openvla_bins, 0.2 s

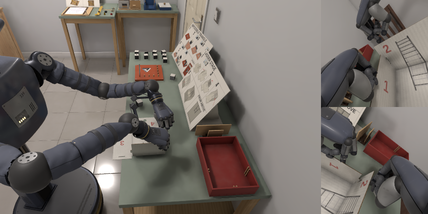R -2 162 870, 4 67 74, 99 -14 7, 0, tips 21 44 81, 17 47 124, 6 43 74, -10 40 66, -22 39 60. L 13 115 964, 14 92 36, -41 -28 87, 0, tips 21 -44 80, 17 -47 124, 6 -44 74, -10 -40 66, -22 -39 60. Base. Camera 1627, 3 -75 -66

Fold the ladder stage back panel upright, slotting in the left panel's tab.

127 121 134 128 128 128 0 128 128 128 128 128 128 128 128 128 128 128 128 128 128 128 128 128 128 128 128 128 0 128 128 128 128 128 128 128 128 128 128 128 128 128 128 128 128 128 128
